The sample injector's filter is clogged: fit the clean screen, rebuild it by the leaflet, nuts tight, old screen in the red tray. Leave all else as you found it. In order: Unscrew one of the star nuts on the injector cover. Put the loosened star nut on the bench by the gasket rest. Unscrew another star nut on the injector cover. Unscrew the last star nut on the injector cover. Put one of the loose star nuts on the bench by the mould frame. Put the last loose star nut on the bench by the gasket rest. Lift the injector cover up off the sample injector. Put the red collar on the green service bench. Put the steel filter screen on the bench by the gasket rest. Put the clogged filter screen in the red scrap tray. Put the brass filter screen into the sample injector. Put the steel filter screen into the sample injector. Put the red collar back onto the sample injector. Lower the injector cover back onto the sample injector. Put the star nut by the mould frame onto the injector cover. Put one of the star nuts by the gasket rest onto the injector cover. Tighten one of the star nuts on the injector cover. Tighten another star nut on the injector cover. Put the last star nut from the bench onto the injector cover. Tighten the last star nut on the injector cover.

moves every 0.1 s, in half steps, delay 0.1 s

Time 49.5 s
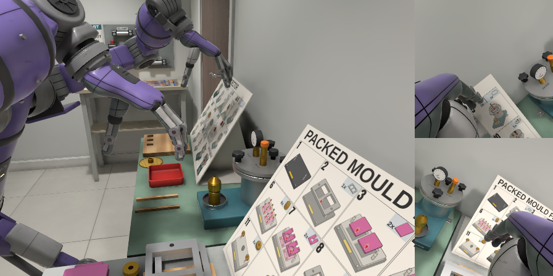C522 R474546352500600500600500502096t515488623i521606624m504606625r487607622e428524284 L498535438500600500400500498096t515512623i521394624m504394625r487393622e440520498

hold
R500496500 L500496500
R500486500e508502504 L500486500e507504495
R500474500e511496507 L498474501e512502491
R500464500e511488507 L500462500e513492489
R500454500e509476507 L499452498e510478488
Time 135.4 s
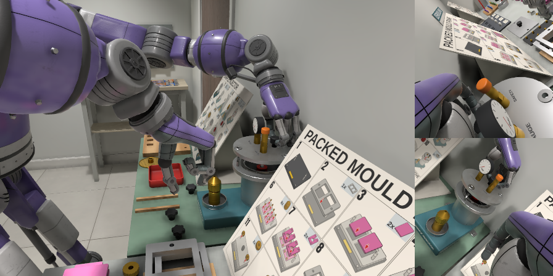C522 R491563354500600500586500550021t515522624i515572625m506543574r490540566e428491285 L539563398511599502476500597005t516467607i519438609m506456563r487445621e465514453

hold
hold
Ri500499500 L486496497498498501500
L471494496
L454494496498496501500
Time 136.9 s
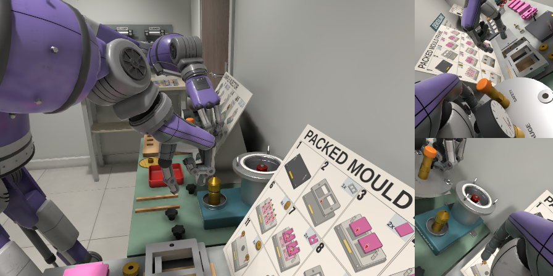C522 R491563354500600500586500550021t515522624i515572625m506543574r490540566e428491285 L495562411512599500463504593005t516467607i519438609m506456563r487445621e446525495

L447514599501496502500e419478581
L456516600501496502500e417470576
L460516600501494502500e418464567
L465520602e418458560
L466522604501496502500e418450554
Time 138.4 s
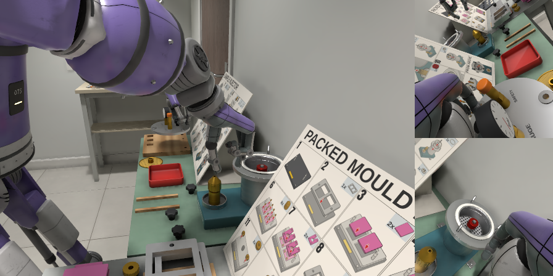C522 R512564375499600499585501552021t515522624i515572625m506543574r490540566e450490302 L472582491511599502452503588005t516467607i519438609m506456563r487445621e397497528

R574502579e556508588 L492536571500496500500
R570502574501498497500e546510585 L494532553501496502500
R561502567 L493528539
R550500554501498497500 L497522527500498500500
R528500528 L498512511500498500500
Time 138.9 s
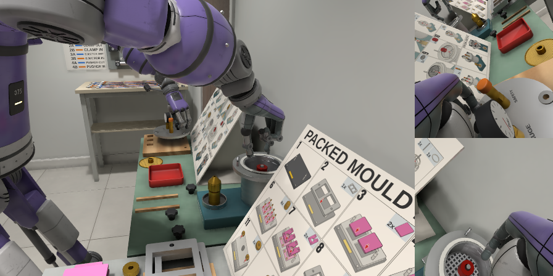C522 R529564395500600500585501553021t515522624i515572625m506543574r490540566e464492324 L470592506511599502449504586005t516467607i519438609m506456563r487445621e397500528

hold
hold
R499500498500500500500
hold
hold
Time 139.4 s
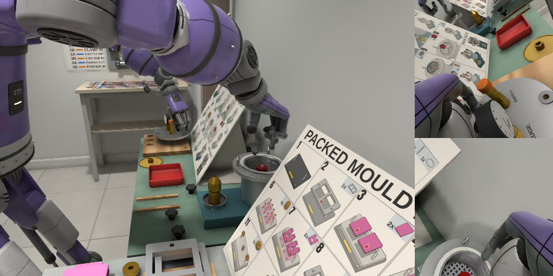C522 R532564397500600500584500554021t515522624i515572625m506543574r490540566e466493329 L470593507511599503448504586005t516467607i519438609m506456563r487445621e398501528

R499518498
R499536498
R499548498
R500548500
R498542501
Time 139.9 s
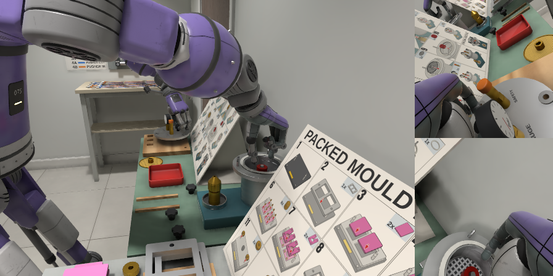C522 R532572397500600500584500554021t515522624i515572625m506543574r490540566e466497330 L470593507511599503448504586005t516467607i519438609m506456563r487445621e398501528

R497532499e501512508
R499516498
hold
R500502500
hold
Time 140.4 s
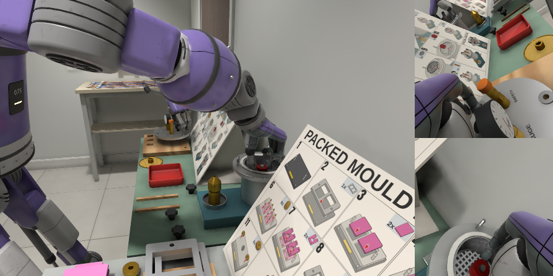C522 R532577397500600500584500554021t515522624i515572625m506543574r490540566e466500332 L470593507511599503448504586005t516467607i519438609m506456563r487445621e398501528

Rt500503500i500497500
Rt500505500i500495500
Ri500495500
Rt500504500i500495500
Rt500504500i500495500
Rt500504500i500495500
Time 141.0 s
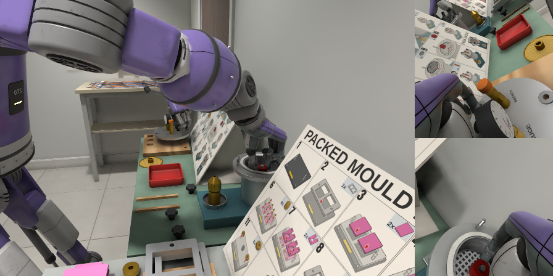C522 R532577397500600500584500554012t515527624i515566626m506543574r490540566e466500332 L470593507511599503448504586005t516467607i519438609m506456563r487445621e398501528

Rt500501500i500499500
Rt501505499i501493498m500500499r500500499
Rt501512497i502487496m500500497r500500497
Rt502517495i503483494
Rt501517495m500500497r500500497
Rt501518495i502483495m500500497r500500497
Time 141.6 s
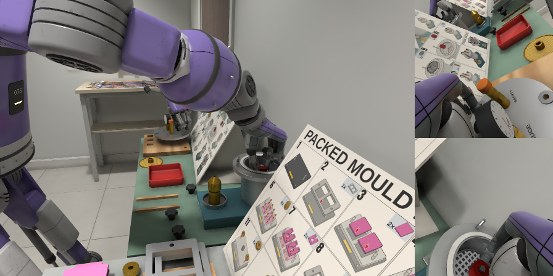C522 R532577397500600500584500554009t515529624i516563625m506543572r490541563e466500332 L470593507511599503448504586005t516467607i519438609m506456563r487445621e398501528

Rm500500497
R500494500m500500497r500500497
R500488500
R500480500i503483494m500500497r500501497
R499472498
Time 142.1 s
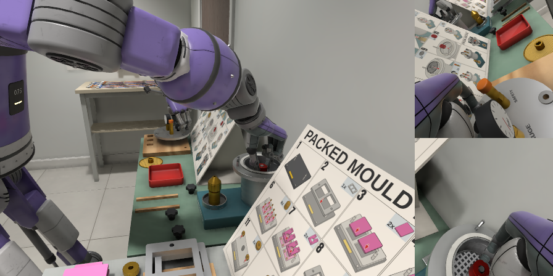C522 R532576397500600500584500554009t515530624i515563626m506544568r490541559e466499331 L470593507511599503448504586005t516467607i519438609m506456563r487445621e398501528

R499458498m500500497r500501498
R497448499
R478440493500502500500
R455442483500506500500m500501498r500501499e483454455
R428466471500508500500e475464439
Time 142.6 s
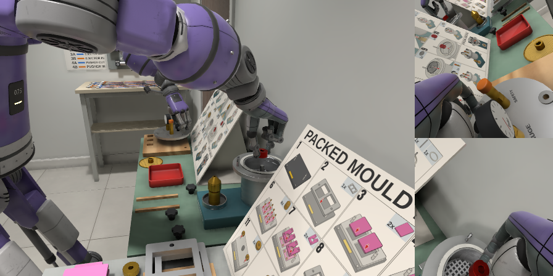C522 R530565396500600500585500553009t515529624i515563626m507544564r490542557e465493327 L470593507511599503448504586005t516467607i519438609m506456563r487445621e398501528

R407496462500510500500e468486431
R397526457501510502500e464510430
R400532460501508502500
R401546462499508503500
R404550461499508503500
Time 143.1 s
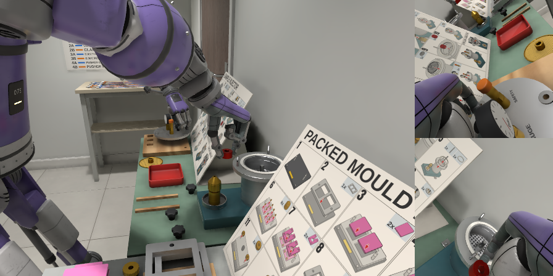C522 R508564387501600500589499546009t515529624i515563626m507545562r490543556e456491311 L470593507512599503448504586005t516467607i519438609m506456563r487445621e398501528

R405556463501506502500
R408558464500506500500e462540461
R412562464500508500500e462542467
R417566465498508501500e462546472
R418574469499508503500e461552476
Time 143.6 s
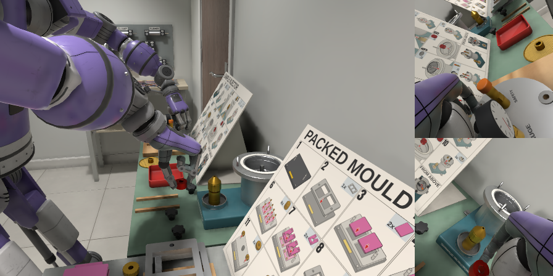C522 R483578378501600500592499540009t515529624i515563626m507545562r490543556e446502299 L470593507511599503448504586005t516467607i519438609m506456563r487445621e397501528

R426578472501506502500e464554483
R445580478500506500500e474552493
R467576485t503517494e484546504
R485558495500502500500e495534508
R495538498e499522509
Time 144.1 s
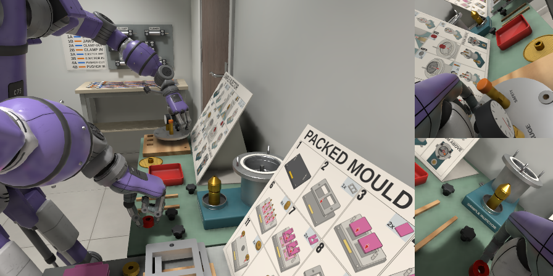C522 R467598372500600500594500535009t515529624i515563626m507545562r490543556e438515296 L470593507511599503448504586005t516467607i519438609m506456563r487445621e397501528

R497520499
R500504500
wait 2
Rt501513496i502488496
R500500500500502500500t500505499i500496499
Rt500499500i500501500
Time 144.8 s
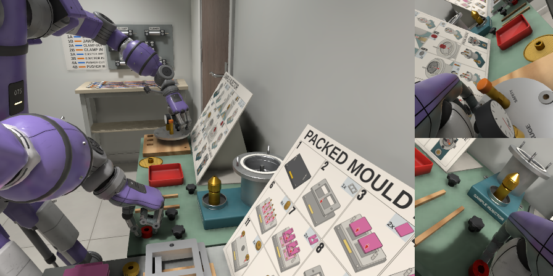C522 R467603372500600500594500535009t516529624i516563625m507545562r490543556e438518297 L470593507511599503448504586005t516467607i519438609m506456563r487445621e398501528

R500500500500500500500i500501500
Rt500498500i500502500
R502496499t500498500i500502500
R502474499t500495500i500507500m500500502r500499502
R508446504500498500500t500495500m500499506r500499505
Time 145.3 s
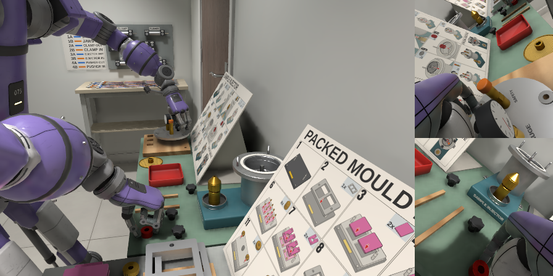C522 R467603372500600500594500534014t516526624i515566626m507545562r490543556e438518297 L470593507511599503448504586005t516467607i519438609m506456563r487445621e398501528

R528426511502494499500t500497500m500498507r500499505e513454495
R550420520501494497500i500501500m500499507r500499506e527446505
R565426527499492498500m500500506r500499505
R573432530500492500500r500499504
R580434532500494500500
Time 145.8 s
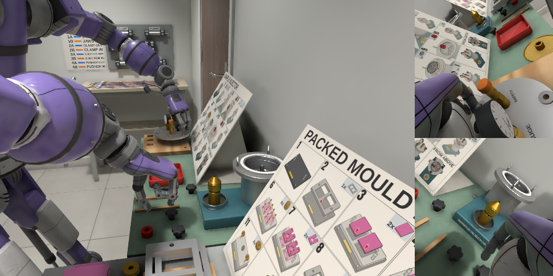C522 R476586375501600500592499538020t516522624i515571626m507543572r490541564e442507297 L470593507511599503448504586005t516467607i519438609m506456563r487445621e398501528

R580438532502494499500r500500501
R585440535501492497500e538450535
R587444534501492497500
R587448534499494498500m500500501
R587452534502494499500 L500496500498500501500
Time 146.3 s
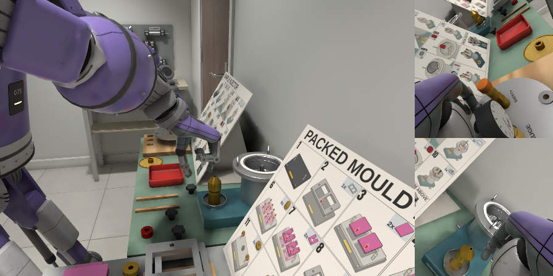C522 R497570384502600501590498544020t516522624i515571626m507543574r490540566e452495305 L470593507511599503448504586005t516467607i519438609m506456563r487445621e397501528

R588458536502492499500 L500496500
R590464535501492497500e534474558
R595476537500492496500e535482566
R592494534501492497500
R572520527501492497500
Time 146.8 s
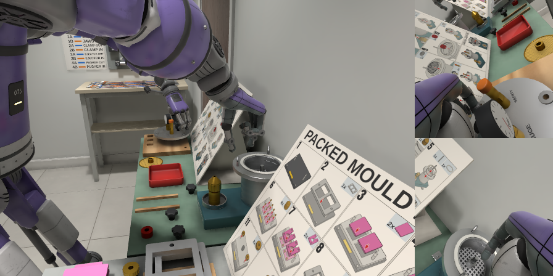C522 R521560393503600501586497550020t516522624i515571626m507543574r490540566e461488319 L471593507512599502448504586005t516467607i519438609m506456563r487445621e398501528

R544538516501494497500
R519534506
hold
hold
hold
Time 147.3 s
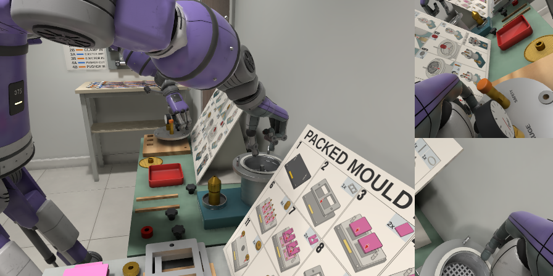C522 R532565397503600502584496554020t516522624i515571626m507543574r490540566e465493328 L471593507512599502448504586005t516467607i519438609m506456563r487445621e398501528

hold
hold
R500522500t500504500i500495500
R499542498
R497554499t500504500
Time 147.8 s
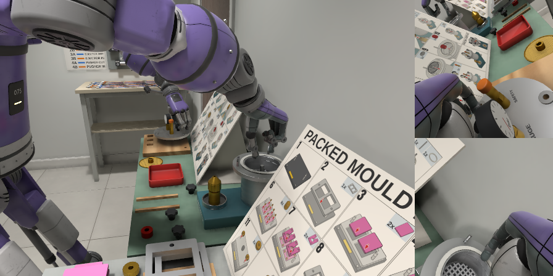C522 R532568397504600502584496554017t516524624i515569626m507543574r490540566e465494328 L470593507512599502448504586005t516467607i519438609m506456563r487445621e398501528

R499552498t500503500i500495499e502526512
R499548498t499500500i499499500
R500538500t499503499i500496499
R498522501t499500500i500501500
R500506500
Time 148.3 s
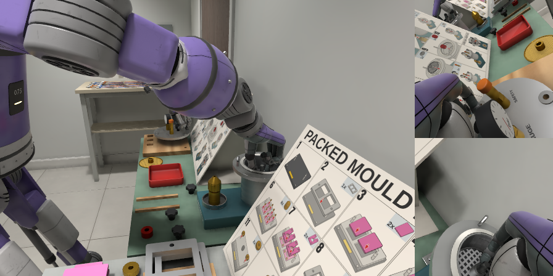C522 R532580397504600502584496554011t515528624i515564625m507543574r490540566e466501331 L470593507511599502448504586005t516467607i519438609m506456563r487445621e398501528

R499500498
hold
Rt500502500i500498500
Rt500504500i500496500
hold
Rt500504500i500496500
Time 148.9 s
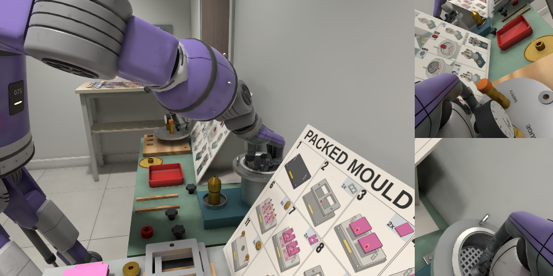C522 R532580397504600502584496554008t515530624i515563625m507543574r490540566e465501331 L470593507512599502448504586005t516467607i519438609m506456563r487445621e398501528

Rt500503500i500496500
Rt500504500i500499500
Rt501503499i501497499
Rt501508498i502491497m500500497r500500498
Rt501512496i502486495r500500497
Rm500500497
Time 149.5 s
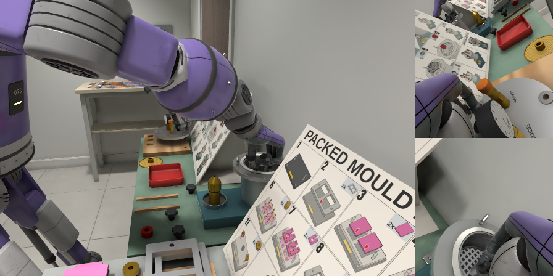C522 R532580397504600502584496554004t515533624i516561625m507543574r490540565e465501331 L470593507512599502448504586005t516467607i519438609m506456563r487445621e398501528

Rt501514496i502487496m500500497r500500497
Rm500500497r500500497
R500498500m500500497
R500492500i502486495m500500497r500500497
R500484500
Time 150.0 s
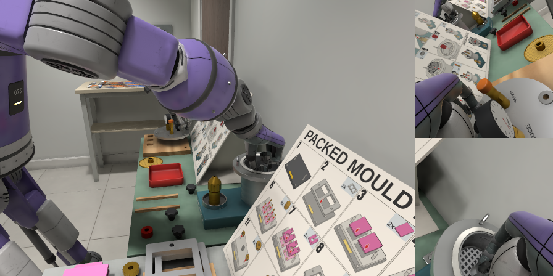C522 R532580397504600502584496554003t515534624i516560625m507544569r490540560e465501331 L471593507512599502448504586005t516467607i519438609m506456563r487445621e398501528

R500468500t502513496m500500497r500501497
R498454501
R500436500m500500497
R496426500m500501498r500501499e497452486
R481422501500506500500e492446479
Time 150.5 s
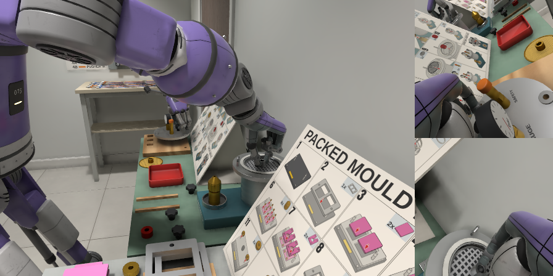C522 R532571397504600502584496554003t515534624i516560625m507544565r490541557e465496328 L471593507512599502448504586005t516467607i519438609m506456563r487445621e398501528

R456432501500512500500e490452472
R427458504500514500500e485470465
R403488504501516502500e485490465
R391512506501518502500e488508473
R391532506499516503500e493524481
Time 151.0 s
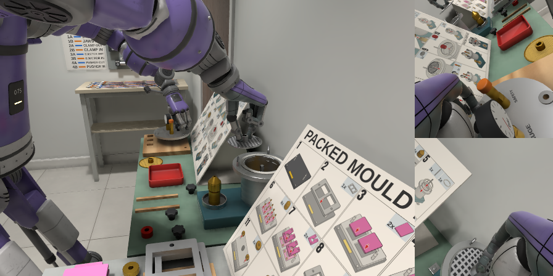C522 R518557398505600502589495545004t515534624i516560625m507545563r490542556e462487321 L471593507512599502448504586005t516467607i519438609m506456563r487445621e398501528

R398540506498514501500e497532492
R396548507498514501500e500540500
R402554506500514500500e501548508
R404560506501514502500e504556516
R408568504501514502500e504564522
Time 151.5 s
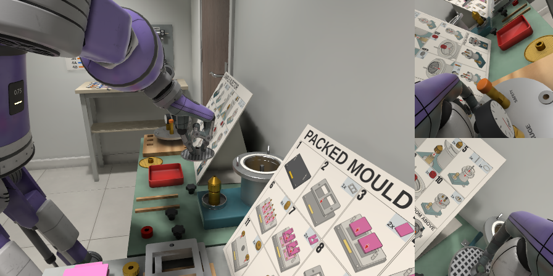C522 R491568399505600501594495533004t515534624i516560625m507545563r490542556e461496319 L471593507512599502448504586005t516467607i519438609m506456563r487445621e398501528

R415572506498514501500e502570529
R423578505498512501500e497576533
R436584505500512500500e490578531
R456586501500510500500e488570526
R475578501500506500500e487556522
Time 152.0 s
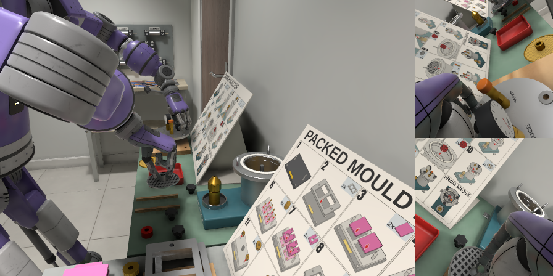C522 R470587401504600501598496521004t515534624i516560625m507545563r490542556e461514326 L470593507511599502448504586005t516467607i519438609m506456563r487445621e398501528

R489558500e490538512
R497536499500502500500e492522507
R499518498
hold
hold
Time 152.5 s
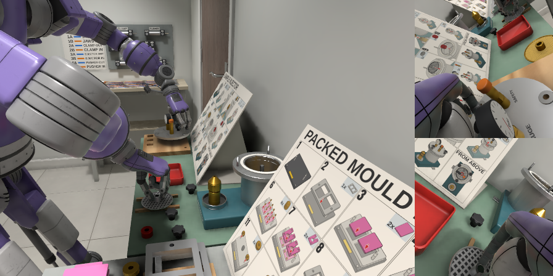C522 R467600401504600500598496517004t515534624i516560625m507545563r490542556e458523329 L471593507512599502448504586005t516467607i519438609m506456563r487445621e398501528

hold
Rt501510497i501490497m500500499r500501500
R500500500t500503499i500497499m500500499r500501500
Rt500499500i500501500m500500501r500499500
Rt500499500i500501500m500500501r500499500
Rt500498500i500501500
R500496500t500497500i500502500
R502472499500498500500t500496500i500504500
R510444498500496500500t500496500i500503500
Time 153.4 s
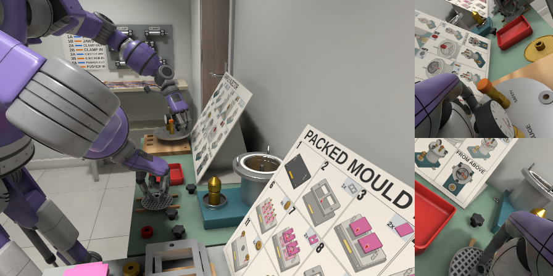C522 R467600401504600500598496518008t515530624i516563625m507545564r490542556e458523329 L470593507511599502448504586005t516467607i519438609m506456563r487445621e398501528

R535428498500492500500m500498503r500499505e516438481
R561424497498488501500m500498505r500498506
R578428497499486503500r500498506
R588434495499486503500m499501506r500500505e507426474
R592440496499486503500i499501500m499501505e506428481
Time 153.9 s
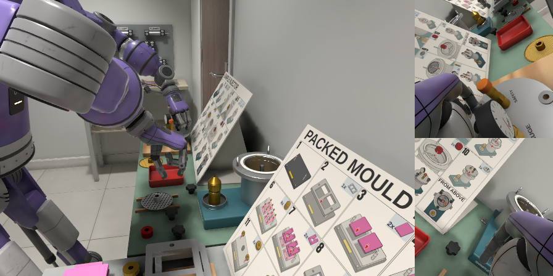C522 R480582400503600500596497527012t515527624i516566626m507543568r490540563e461509323 L471593507512599502448504586005t516467607i519438609m506456563r487445621e398501528

R594444495498486501500m499501504e502436489
R599446495500486500500m500500502r500500501e502444493
R598452494500486500500m500500502e502452499
R600458493499484503500e505460509
R605458495498484501500i500499500e507462519
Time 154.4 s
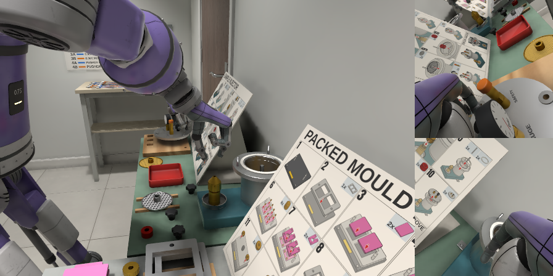C522 R505568398502600499592498539013t515527624i515567626m506543574r490540566e462493321 L470593507511599502448504586005t516467607i519438609m506456563r487445621e398501528

R602470494498484501500e510474528
R602478494500484500500e513486534
R585502494500484500500
R559522497500486500500
R532522499
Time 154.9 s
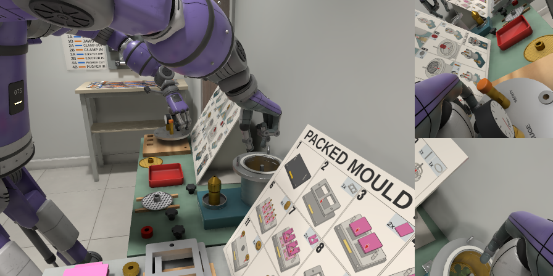C522 R529564397501600499586500552013t515527624i515566626m506543574r490540566e465488328 L470593507511599502448504586005t516467607i519438609m506456563r487445621e398501528

R510508498
hold
R499500498
R500504500t500502500i500498500
R499520498t501504500i501495499
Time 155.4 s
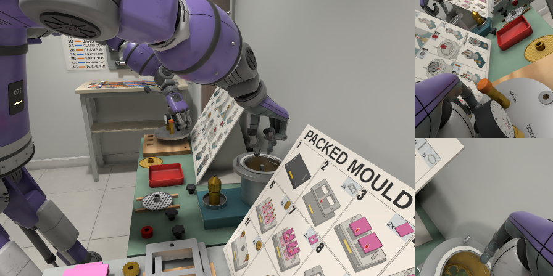C522 R532566397501600499584500554013t515527624i515566626m506543574r490540566e466490331 L470593507512599502448504586005t516467607i519438609m506456563r487445621e398501528

R497536499t500502500i500498500
R497548499
R499544498500498500500
R499530498e501512508
hold
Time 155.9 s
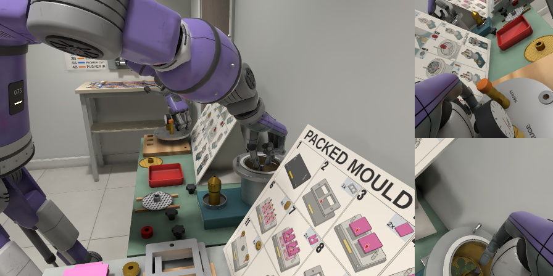C522 R532575397501600499584500554009t515530624i515564626m506543574r490540566e466496332 L471593507511599502448504586005t516467607i519438609m506456563r487445621e398501528

hold
hold
Rm499498498r500499497
Rm499499496
hold
Rm500500496r500499498
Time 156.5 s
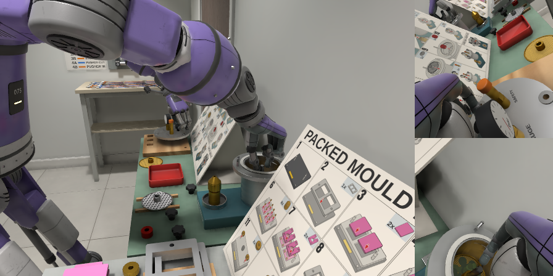C522 R532576397501600499584500554008t515529624i515564626m506542573r490540563e466496333 L471593507511599502448504586005t516467607i519438609m506456563r487445621e398501528

Rm500500497r500499498
Rm500500497r500499498
Rm500499497r500499498
Rr500499498
Rm500499498
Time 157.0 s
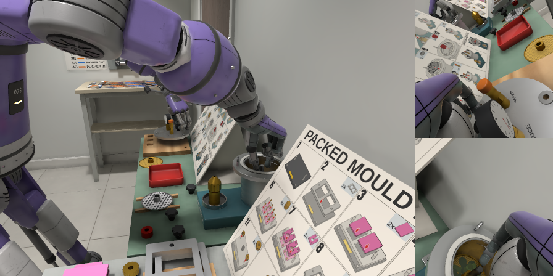C522 R532576397501600499584500554008t515529624i515564626m506542567r490538561e466496333 L471593507512599502448504586005t516467607i519438609m506456563r487445621e398501528

Rm500499498r500500499
Rm500499498
hold
R500504500
R500520500
R500538500
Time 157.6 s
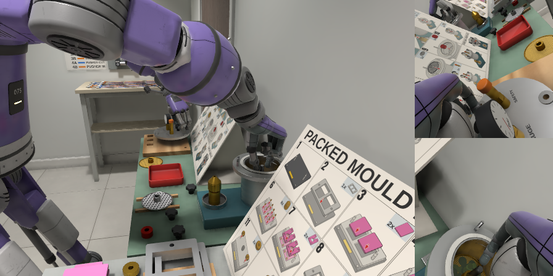C522 R532576397501600499584500554008t515529624i515564626m506540564r490538559e466496333 L470593507512599502448504586005t516467607i519438609m506456563r487445621e398501528

R500542500
R499536498
R500520500
R499508498
R499502498
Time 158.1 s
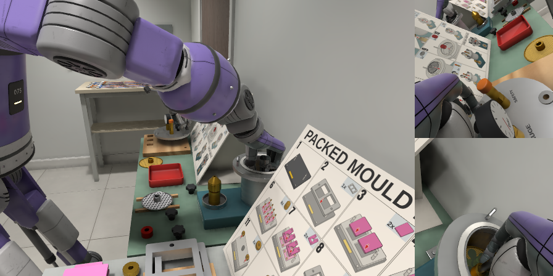C522 R532584397501600499584500554007t515530624i515564626m506540564r490538559e466502335 L470593507512599502448504586005t516467607i519438609m506456563r487445621e398501528

hold
Rt500502500i500496500m500503510r500502507
Rt500504500i500494500
Ri501493500
Rt500504500i500498499
Rt501501500i501493498
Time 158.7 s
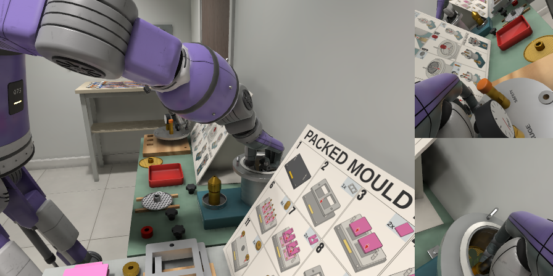C522 R531584397501600498584500554004t515533624i515562627m506543573r490538563e466502335 L470593507512599502448504586005t516467607i519438609m506456563r487445621e398501528

Rt501506498i502488496m500500499r500502501
Rt502512496i503483495m501500497r500502499
Rt502514495i503483494r500501498
Rm500500497r500500497
Rm500500497r500501497
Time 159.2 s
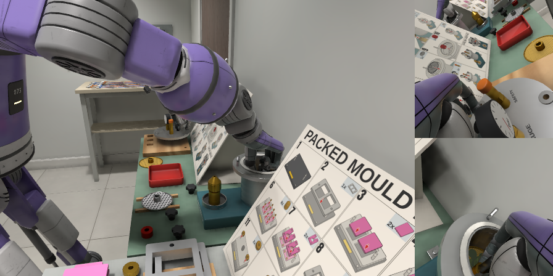C522 R531584397502600498584499554003t515534624i516560626m507544572r490539561e466502334 L470593507512599502448504586005t516467607i519438609m506456563r487445621e398501528

R503498497t501513496m500500497
R501490497i502485495m500500497r500501498
R501480497
R502458499t501514495m500500497r500501499
R500438500t501510497i502489497m500500497e501456487
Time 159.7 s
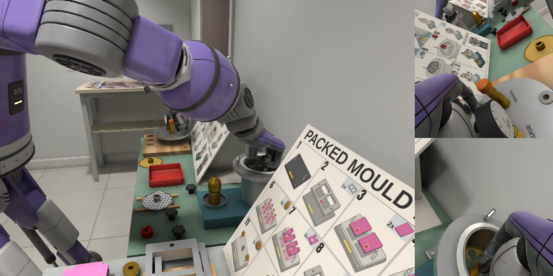C522 R532583397501600498584500554003t515533624i516559626m506544568r490540557e466501334 L471593507512599502448504586005t516467607i519438609m506456563r487445621e398501528

R500418500t500506498i501493498m500500497r500502499e501444485
R494410502500502500500t500507498m500501498e499444485
R477418513500506500500t501507498i501492497r500501500
R453442524498512501500i501493498m500500501r500500501
R429476539499514503500t501508498i501491498m500500501
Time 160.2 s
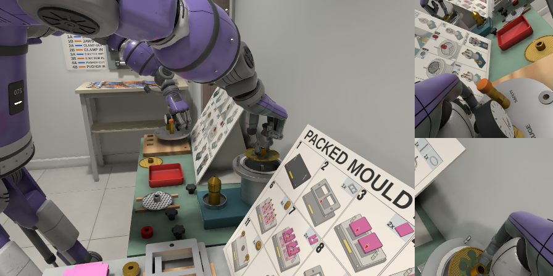C522 R530563398502600499585499553005t515532624i516560626m507545564r490542556e466488330 L471593507512599502448504586005t516467607i519438609m506456563r487445621e398501528

R416498548500514500500t501510497i502490497m500500499
R410516550500514500500t501511497i502488496r500501499e506504517
R408524551500514500500t501513496i502487495e509510529
R408532551501514502500t502514496i502486495e511520536
R410534550501514502500t502515495e512528543
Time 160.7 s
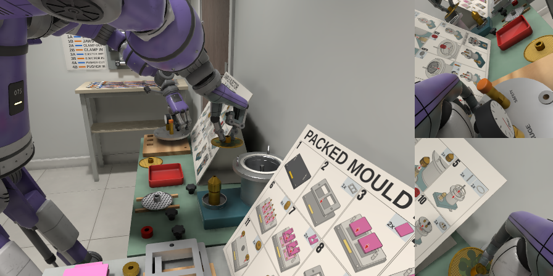C522 R509563409501600498591500541004t515533624i516559626m507545563r490543556e466486332 L470593507511599502448504586005t516467607i519438609m506456563r487445621e398501528

R409544549501514502500e511538552
R414540549500512500500e509538559
R417548546498512501500t502514496e507544564
R419552545498512501500e503552567
R419556545500512500500t501512497i502488496e497558572
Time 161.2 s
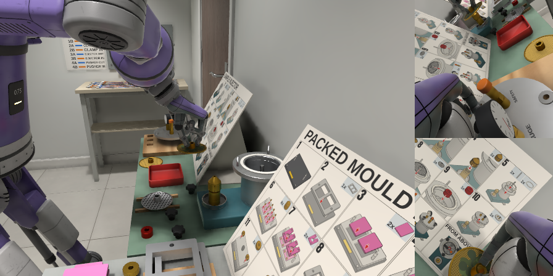C522 R487573422500600498595500530004t515533624i516559626m507545563r490543556e469496346 L470593507511599502448504586005t516467607i519438609m506456563r487445621e398501528

R426558542500512500500t501511497i502489497e491560567
R439560536500512500500t501510497i501491497e485566557
R454556526500510500500t501507498i501493498e479574535
R471544513500506500500t501508498m500500501e481560518
R485532506500504500500t501507498r500499501
